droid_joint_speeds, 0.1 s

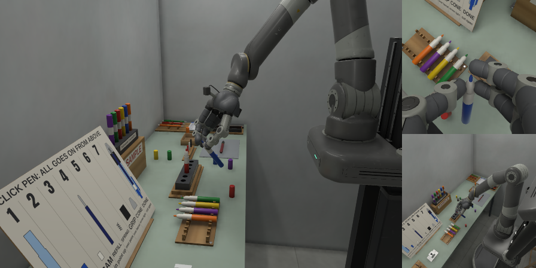R joints 78 12 65 139 41 32 -14, 490 27 182, 39 43 -81, 64 -76 -10, 8, tips 0 -15 176, 30 8 176, 0 16 178, -30 95 176. Torso joints 777. Base. Camera 365 950 522, 15 -94 -32, -99 -15 -1

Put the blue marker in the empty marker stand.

[0.06, 0.80, -0.67, -0.35, -0.22, 0.67, -1.53, 1.00, 0.000, 0.000, 0.000, 0.000, 0.003, 0.010, 0.000, 0.000, 0.000, 0.000, 0.000, 0.000, 0.004, 0.000, 0.000, 0.00]
